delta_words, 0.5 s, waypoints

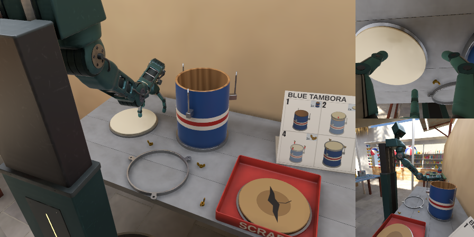R -173 747 1216, -9 98 -16, 51 -9 -86, 130, tips 0 -73 152, 63 36 152, -64 37 153. Base. Camera 831, -2 55 83, 100 4 0

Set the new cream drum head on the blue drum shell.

R down 3 away 4 tipaway 0 close 1t500500500i500500500m500500499 B578506587
